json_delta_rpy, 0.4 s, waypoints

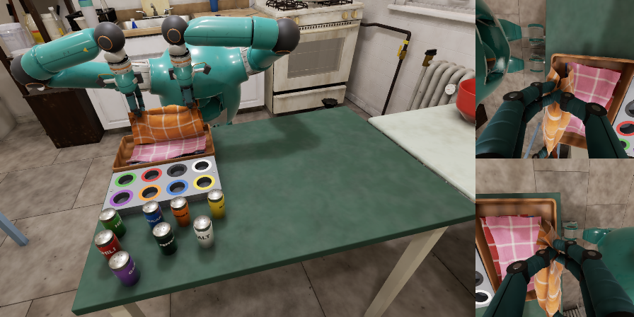R 340 -222 127, -17 -1 -99, -99 0 17, 0, tips 0 -5 146, 12 5 147, -12 5 148. L 351 -54 127, -16 -1 -99, 99 0 -16, 0, tips 0 3 141, 12 -7 145, -12 -7 145. Base. Camera 1128 -37 480, -78 13 -61, 21 97 -6

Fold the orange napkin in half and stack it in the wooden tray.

{"right": {"position": {"x": 9.8, "y": -2.1, "z": -20.0}, "rotation": {"roll": 0.0, "pitch": 0.1, "yaw": 0.0}, "thumb": {"thumb_x": 0.0, "thumb_y": 31.7, "thumb_z": -21.5}, "index": {"index_x": 0.0, "index_y": -24.2, "index_z": -14.3}, "middle": {"middle_x": 0.0, "middle_y": -27.4, "middle_z": -15.7}}, "left": {"position": {"x": 10.8, "y": 2.7, "z": -15.0}, "rotation": {"roll": 0.1, "pitch": 0.2, "yaw": 0.0}, "thumb": {"thumb_x": 0.0, "thumb_y": -18.8, "thumb_z": -11.5}, "index": {"index_x": 0.0, "index_y": 18.6, "index_z": -10.0}, "middle": {"middle_x": 0.0, "middle_y": 18.9, "middle_z": -10.5}}, "base": {"forward": 0.1, "left": -0.3, "turn_left": 0.0}}
